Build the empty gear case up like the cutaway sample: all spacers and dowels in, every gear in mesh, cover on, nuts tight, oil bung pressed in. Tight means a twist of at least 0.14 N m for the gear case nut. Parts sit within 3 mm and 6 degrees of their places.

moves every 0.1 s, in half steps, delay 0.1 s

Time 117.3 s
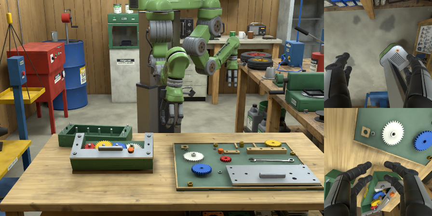C518 R514620578489599495538500408028t518479646i518522647m482522646r482478647e506588650 L611636810500600500495500400126t518574647i518426647m482426647r482574647e562599756

R601524519498494500500
R601524521498494500500
R599524523500494500500
R599524525500494500500
R598524527498494500500
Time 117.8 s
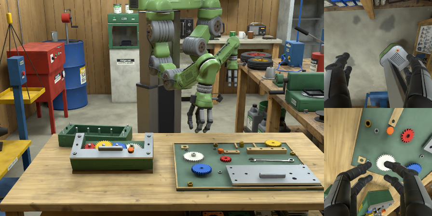C518 R542628583487599494543501410028t518478646i518522647m482522646r482478647e517593650 L611636810500600500495500400126t518574647i518426647m482426647r482574647e562599756

R598524529498494500500
R598524531498494498500
R596524534500494498500
R595526536500494500500
R591524536498494500500
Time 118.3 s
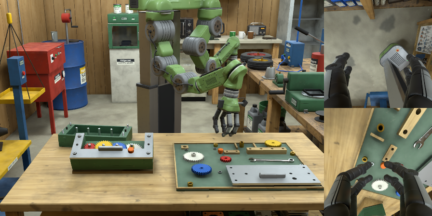C518 R570635591486599493548501412028t518478646i518522647m482522646r482478647e530597651 L611636810500600500495500400126t518574647i518426647m482426647r482574647e562599756

R574520530498494498500
R553512522
R526506513500498498500
R507500505
hold
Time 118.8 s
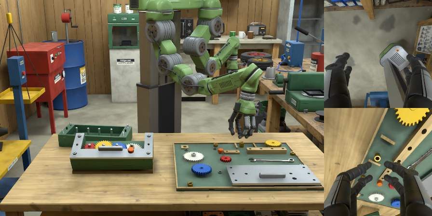C518 R582638596486599492551500414028t518478646i518522647m482522646r482478647e537599652 L611636810500600500495500400126t518574647i518426647m482426647r482574647e562599756

hold
hold
hold
R496498500
hold
R496498500
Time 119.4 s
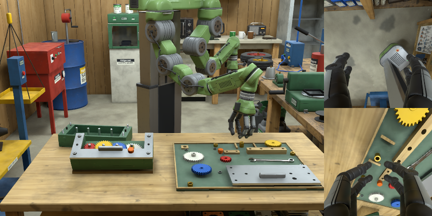C518 R582638596487599492551500414028t518478646i518522647m482522646r482478647e537599652 L611636810500600500495500400126t518574647i518426647m482426647r482574647e562599756

hold
hold
hold
R498518500
R496534500
R496536500
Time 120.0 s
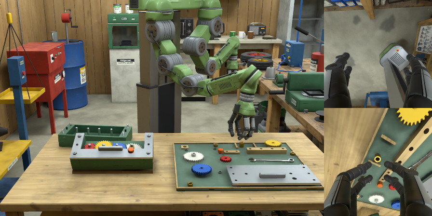C518 R582641596486599492551500414028t518478646i518522647m482522646r482478647e536600652 L611636810500600500495500400126t518574647i518426647m482426647r482574647e562599756

R498532502t500502500i500497500m500498500r500503500
R498526502t500504500i500495500m500495500r500505500
R498516502i500495500r500505500
R498506500t500504500i500495500m500495500r500505500
Rt500501500i500498499m500499499r500502499
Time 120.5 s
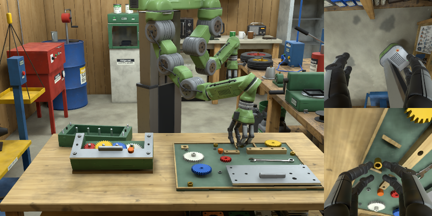C518 R582648596486599492551500414018t518483646i518517647m482517646r482483647e535603653 L611636810500600500495500400126t518574647i518426647m482426647r482574647e562599756

Rt500504499i500493498m500493498r500507498
Rt500509496i500486494m500487495r500513494
Rt500513495i500481492m500482493r500518492
R498498502
R498492502t500513495i500482493r500510496
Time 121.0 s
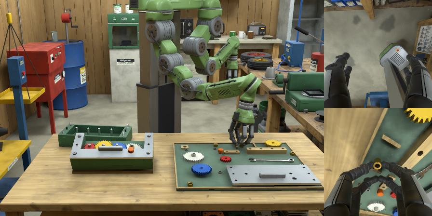C518 R582648596487599492551500414013t518485646i518514646m482506643r482495642e535603653 L611636810500600500495500400126t518574647i518426647m482426647r482574647e562599756

R498484502
R498476500
R498474500
R498482500
hold
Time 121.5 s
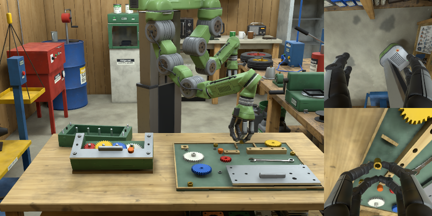C518 R582643596487599492551500414013t519485646i518514646m482506643r482495643e536602652 L611636810500600500495500400126t518574647i518426647m482426647r482574647e562599756

hold
hold
R475488491500490500500
R449476479500480500500
R432470471500472500500
R422468466500466500500
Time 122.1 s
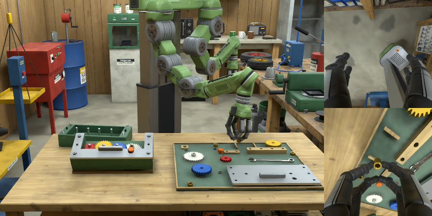C518 R575640593488599490559499420013t519485646i518514646m482506643r482495643e531602652 L611636810500600500495500400126t518574647i518426647m482426647r482574647e562599756

R418468465500464500500
R416468465500464502500
R416468469500464502500
R414468471500466502500
R414468471500466502500
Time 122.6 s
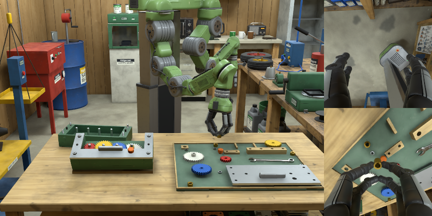C518 R552632584492599487583499444013t519485646i518514646m482506643r482495643e519600652 L611636810500600500495500400126t518574647i518426647m482426647r482574647e562599756

R413468473500464502500
R411468476500464502500
R409468478500466502500
R409470480500466500500
R407470480500464500500
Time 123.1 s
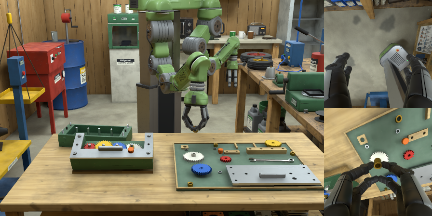C518 R528623576497599485597499475013t519485646i518514646m482506643r482495643e508595651 L610636810500600500495500400126t518574647i518426647m482426647r482574647e562599756

R405470482500464502500
R404470487500464502500
R402470489500464502500
R399472493500464502500
R399480499500466500500
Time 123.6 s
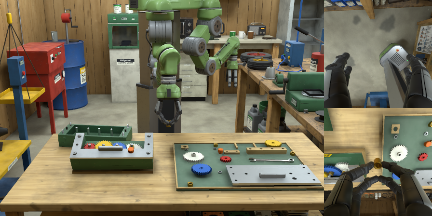C518 R504616572502599485600499506013t519485646i518514646m482506643r482495643e499590650 L610636810500600500495500400126t518574647i518426647m482426647r482574647e562599756

R400488507498466500500
R399494517498464502500
R402500527500464502500
R405504533500464502500
R407508536500464502500
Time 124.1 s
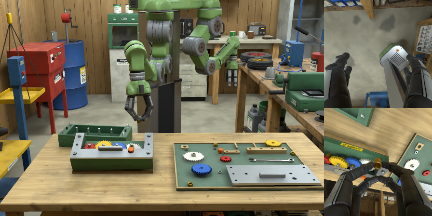C518 R474613576507599486591499542013t519485646i518514646m482506643r482495643e486584653 L610636810500600500495500400126t518574647i518426647m482426647r482574647e562599756

R410514540500466500500
R412516542500466500500
R414518544500464502500
R416518544500464502500
R419518545500464502500e471496509
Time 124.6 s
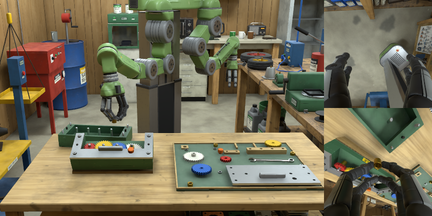C518 R452617586511599488574499568013t519485646i518514646m482506643r482495643e480582657 L610636810500600500495500400126t518574647i518426647m482426647r482574647e562599756

R421518547500466502500e469498510
R423518549500466502500
R425520553500464502500
R425520553500464502500
R427520552500464502500
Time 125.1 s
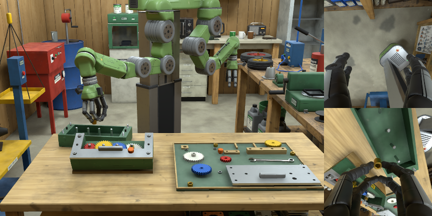C518 R430623599514599493547500588013t519485646i518514646m482506643r482495643e471580660 L610636810500600500495500400126t518574647i518426647m482426647r482574647e562599756

R430518554500464502500
R432518554500466502500
R443516547500472502500
R458514537500478500500
R478508521500488502500
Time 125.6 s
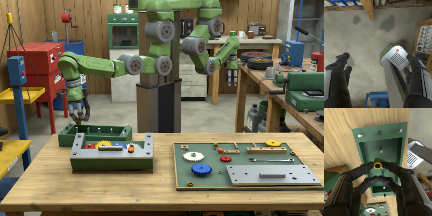C518 R410629614516599498515500599013t519485646i518514646m482506643r482495643e461576662 L610636810500600500495500400126t518574647i518426647m482426647r482574647e562599756

R495500507500496502500
hold
hold
hold
hold
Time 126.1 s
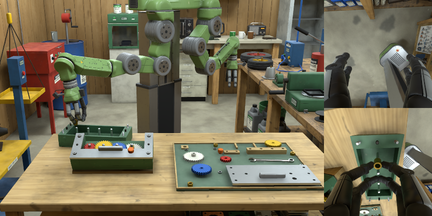C518 R408630616516599499511500599013t519485646i518514646m482506643r482495643e460576662 L610636810500600500495500400126t518574647i518426647m482426647r482574647e562599756

R504498502
hold
hold
hold
R502508502
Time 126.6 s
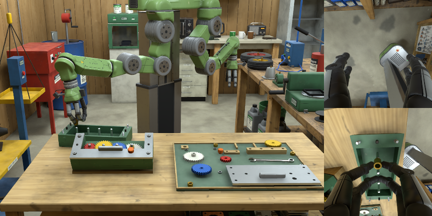C518 R409630616516599499511500599013t519485646i518514646m482506643r482495643e461576662 L610636810500600500495500400126t518574647i518426647m482426647r482574647e562599756

R502518502
R502520502
R502518502
R502522502
R502530502
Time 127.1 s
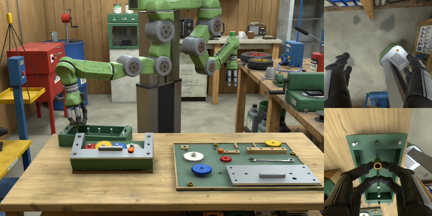C518 R409636616516599499511500599013t519485646i518514646m482506643r482495643e461580663 L610636810500600500495500400126t518574647i518426647m482426647r482574647e562599756

R502538502
R500538502
R500528500
R502518502
R502508502
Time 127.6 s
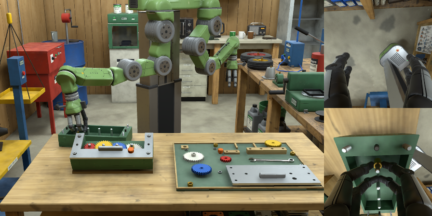C518 R409644616516599499511499599013t519485646i518514646m482506643r482495643e461584663 L610636810500600500495500400126t518574647i518426647m482426647r482574647e562599756

hold
hold
Rt500509497i501486494m500493497r500507497
R502496500t500503499i500495498m500497499r500502499
Rt500499500i500501500m500501500r500499500
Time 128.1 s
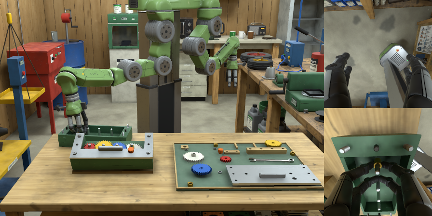C518 R409645616516599498511500599013t519485646i518514646m482507643r482495643e461585663 L610636810500600500495500400126t518574647i518426647m482426647r482574647e562599756

Ri500501500m500501500r500499500
R500498502t500499500i500502500m500502500r500499500
R500494502t500498500i500502500m500502500r500498500
R502474502t500495500i500505500m500507501r500493501
R504450500t500495500m500509502r500489502
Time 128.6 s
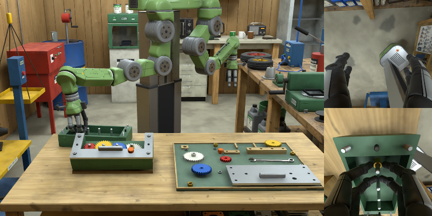C518 R409642616516599498511500599021t519481646i518518646m482511644r482491643e461583663 L610636810500600500495500400126t518574647i518426647m482426647r482574647e562599756

R513440491500502500500t500497500i500504500m500510502r500489503
R526440479500506500500m500507502r500492502
R550450460500512498500m500505501r500495501
R570462444500516496500r500497501
R580468437500518496500
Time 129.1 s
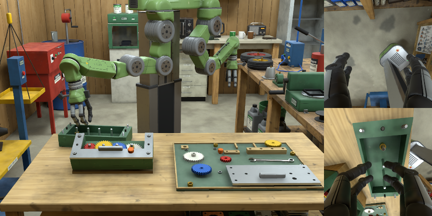C518 R417629609516599497518500598028t519478646i518522647m482521646r482480646e464578662 L610636810500600500495500400126t518574647i518426647m482426647r482574647e562599756

R582468439500518498500
R584466440500518498500
R586468444500518496500
R587468446498518496500
R587470450498518496500
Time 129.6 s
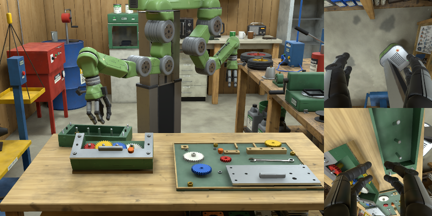C518 R442620591517598493536500593028t519478646i518522647m482522646r482478647e474578656 L610636810500600500495500400126t518574647i518426647m482426647r482574647e562599756

R591474454500518496500
R594478455500518496500
R596486459498518496500
R598494463498520496500
R601498467498520496500e535520490
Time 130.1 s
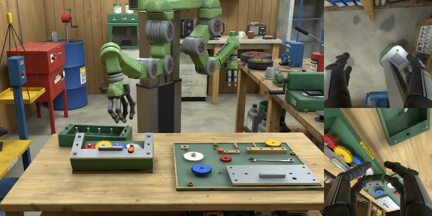C518 R465615579517598490551500586028t519478646i518522647m482522646r482478647e481580652 L610636810500600500495500400126t518574647i518426647m482426647r482574647e562599756

R601498469498518496500e536510496
R604498476498518496500e536510498
R605498484498518498500
R604506496498518498500
R604514509498516496500
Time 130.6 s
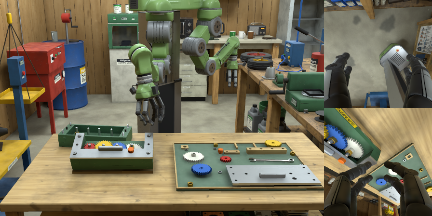C518 R494615572516598486565500576028t519478646i518522647m482522646r482478647e491584650 L610636810500600500495500400126t518574647i518426647m482426647r482574647e562599756

R601522519498516496500
R597530523498516498500
R596534528498516498500
R594536532498516496500
R595538536500516496500
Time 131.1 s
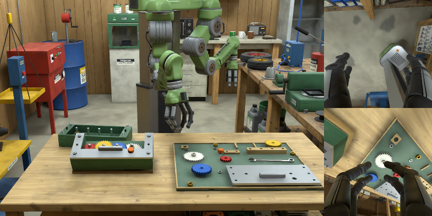C518 R524624578515597481577501563028t519478646i518522647m482522646r482478647e502597658 L611636810500600500495500400126t518574647i518426647m482426647r482574647e562599756

R593536536500516496500
R589536542498518498500
R588536547498518498500
R584536551498516496500
R578536554498514496500
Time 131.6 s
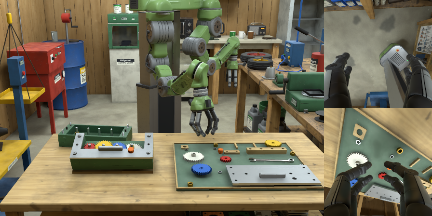C518 R549635589513596477587500550028t519478646i518522647m482522646r482478647e509606666 L611636810500600500495500400126t518574647i518426647m482426647r482574647e562599756

R564530547500512498500
R544522535500510498500
R522512518500506498500
hold
R498498500
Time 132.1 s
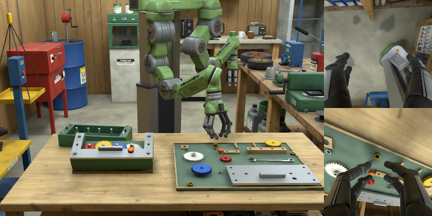C518 R560640596512596475590500543028t519478646i518522647m482522646r482478647e511609670 L611636810500600500495500400126t518574647i518426647m482426647r482574647e562599756

hold
hold
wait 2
R496498500
hold
hold
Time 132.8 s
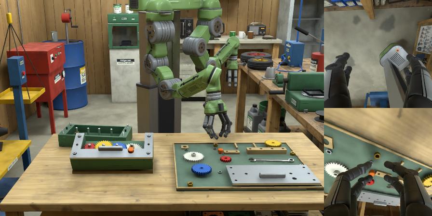C518 R560640596512596475590500543028t519478646i518522647m482522646r482478647e511609670 L611636810500600500495500400126t518574647i518426647m482426647r482574647e562599756

R498500502
hold
R498508502
R498526500
R498536500
R498534500
R498528500
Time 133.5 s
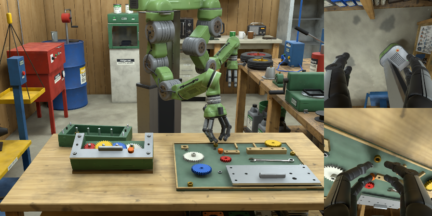C518 R560645596512596476590500543028t519478646i518522647m482522646r482478647e510611671 L611636810500600500495500400126t518574647i518426647m482426647r482574647e562599756

R498520500
R498514502
R500506502
R498506502m500500501
Rt500500501
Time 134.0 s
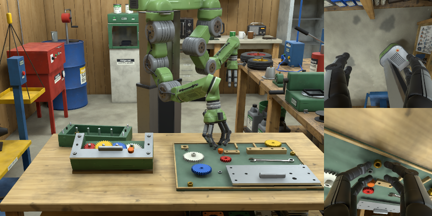C518 R560650596512596475590500543027t519478646i518521646m482522646r482478647e509613671 L611636810500600500495500400126t518574647i518426647m482426647r482574647e562599756

Ri500501501
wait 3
R498504502t500505500i500496500m500494499r500505500
R498502502i500495500m500494500
Rt500506500m500494500r500505500
Rt500504500i500495500r500504500
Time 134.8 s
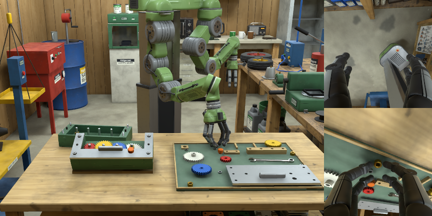C518 R560650596512596475590500543019t519483647i518518646m482517647r482483647e509612671 L611636810500600500495500400126t518574647i518426647m482426647r482574647e562599756

Rt500505498i500494498m500494498r500507498
Rt500510496i500488495m500487495r500513495
Rt500512496i500485494m500485494r500515494
R500500502t500507498i500490497m500494498r500506498
R500494502t500508497i500488496m500496498r500504498
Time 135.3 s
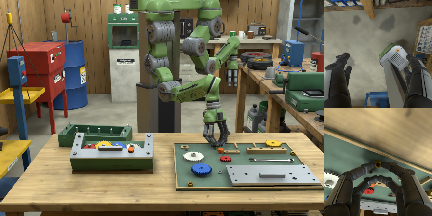C518 R560650596512596475590500543013t518486646i518515646m482506643r482494643e509612671 L611636810500600500495500400126t518574647i518426647m482426647r482574647e562599756

R498486500t500510496i500486495m500494497r500506497
R498476500t500506498i500491497m500499500r500501500
R498472500t500504499i500494498m500502501r500498501
R498482502
Rt500505498
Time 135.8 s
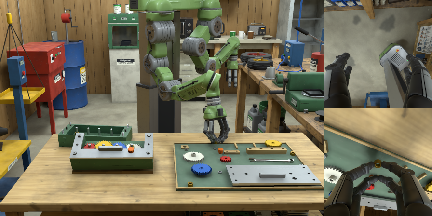C518 R560645596512596475590500543014t518485647i518515646m482507644r482492644e510611671 L611636810500600500495500400126t518574647i518426647m482426647r482574647e562599756

R500498500
hold
R496498498
R478488484500496500500
R456474469500490500500
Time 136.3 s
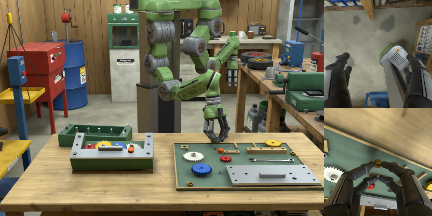C518 R559645596512596475590500544014t518485647i518515646m482508644r482492644e510611670 L611636810500600500495500400126t518574647i518426647m482426647r482574647e562599756

R437464457500486500500e488478479
R424456450500484500500e485472473 Le500500500
R418454447500482500500
R416456451500482500500t500506498i500492497m500498499r500502499
R413454455498484500500t500507497i500490496m500496498r500503498
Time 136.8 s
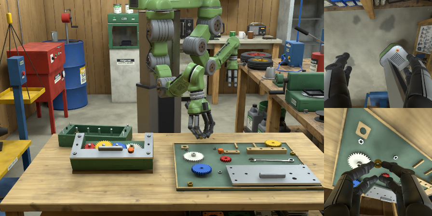C518 R540634583516596478582499557014t518485647i518515646m482508644r482492644e507605664 L611636810500600500495500400126t518574647i518426647m482426647r482574647e562599756

R409454460498484502500t500508497i500489496m500495498r500505498
R408456466500482502500t500509496i500487495m500494497r500506498
R406456470500482502500t500510496i500486494m500493497r500507497
R405458476500484502500t500511496i500485494r500507497
R403458481500484500500t500512496i500484494m500492497r500508497
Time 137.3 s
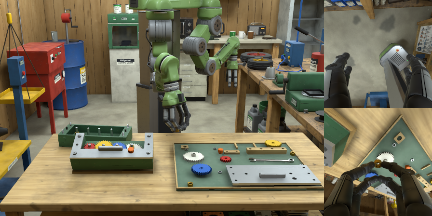C518 R515622573520596481572499569013t518486646i518515646m482506643r482494643e500597655 L610636810500600500495500400126t518574647i518426647m482426647r482574647e562599756

R400462485500482500500
R398468491498482502500t500510495i500485494m500493497r500506497
R396482504498482502500t500511495i500483493m500492496r500508496
R395492518500480502500
R399498531500480500500
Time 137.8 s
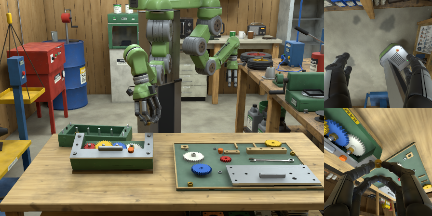C518 R487615571523596484559500581012t518487646i518515646m482506644r482494643e489587650 L610636810500600500495500400126t518574647i518426647m482426647r482574647e562599756

R402500539500480500500
R402504545500480502500
R405508549500480502500
R409516552500480502500
R413524554500480502500
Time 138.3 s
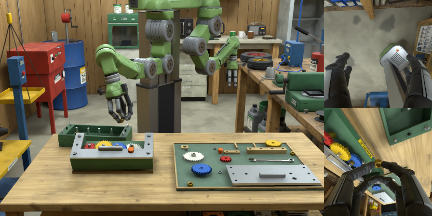C518 R458617584526596489541500591012t518487646i518515646m482506644r482494643e478580655 L610636810500600500495500400126t518574647i518426647m482426647r482574647e562599756

R416528558500480502500
R418530561500480502500
R421530565500482502500
R423530567500482500500
R425528569502480502500
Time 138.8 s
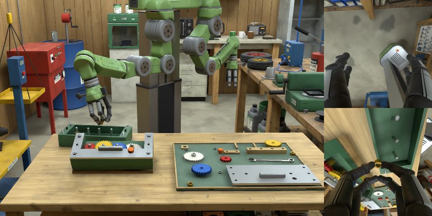C518 R435625601528596493523500597012t518487646i518515646m482506644r482494643e470578661 L610636810500600500495500400126t518574647i518426647m482426647r482574647e562599756

R431528566502480502500
R444524557500484502500
R460518543500490502500
R481510524
R495502509500498502500t500507497i500488496m500497499r500503499
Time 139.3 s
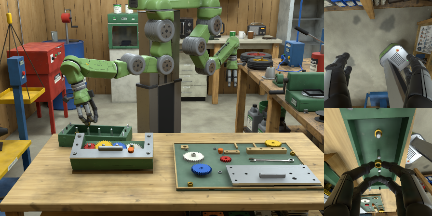C518 R422631615528596497511500599012t518487646i518515646m482506644r482494643e465577664 L610636810500600500495500400126t518574647i518426647m482426647r482574647e562599756

Rt500504499i500492498m500501501r500499501
hold
Rt500505498
Rm500499499
hold
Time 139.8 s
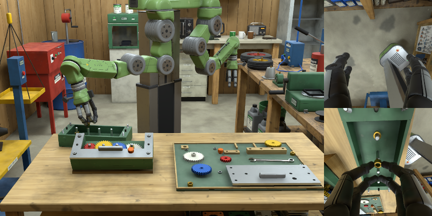C518 R422631615527596497511500599013t518485647i518515647m482507645r482493644e465577664 L610636810500600500495500400126t518574647i518426647m482426647r482574647e562599756

R504498502
hold
hold
hold
R502510500
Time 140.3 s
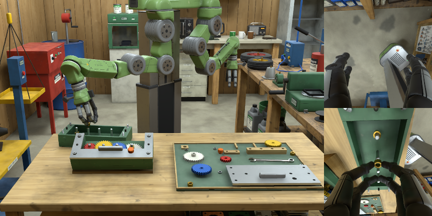C518 R422631615527596497511500599013t518486647i518515647m482507644r482493644e465577664 L610636810500600500495500400126t518574647i518426647m482426647r482574647e562599756

R502520500
R502520500
R500516500
R502522500
R502532502
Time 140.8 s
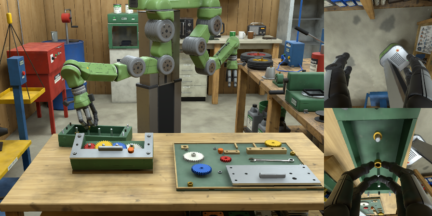C518 R422636614527596497511500599013t518486647i518515647m482507644r482493644e465580664 L610636810500600500495500400126t518574647i518426647m482426647r482574647e562599756

R502538502
R500538502
R500528502
R502518502
R502508502
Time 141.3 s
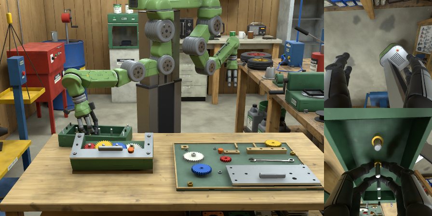C518 R422645615527596497511500599013t518486647i518515647m482507644r482493644e465585664 L610636810500600500495500400126t518574647i518426647m482426647r482574647e562599756

hold
Rt500507498i500490496m500498499r500502499
Rt500508497i500489495m500496498r500504498
Rt500506498i500491497
Rt500502499i500497499m500499500r500501500
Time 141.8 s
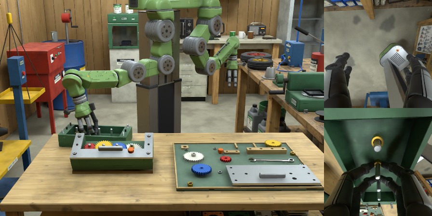C518 R422646615527596497511500599013t518486647i518515646m482507644r482493644e465586664 L610636810500600500495500400126t518574647i518426647m482426647r482574647e562599756

R502498500t500499500i500501500m500501500r500499500
Rt500498500i500501500m500502500r500498500
Rt500498500i500502500m500503500r500497500
Rt500497500i500502500m500503500r500497500
R500494502t500494500i500506500m500508501r500492501
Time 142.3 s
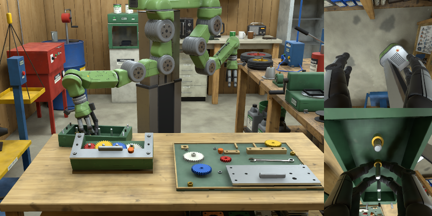C518 R422646614527596497511500599018t518483647i518517647m482509644r482491644e465586664 L610636810500600500495500400126t518574647i518426647m482426647r482574647e562599756

R500474502i500506500m500510502r500490502
R502450502t500497500i500504500m500509502r500491502
R508438499i500501500m500506501r500494501
R519436494m500504501r500496501
R550448482502500502500e526492501
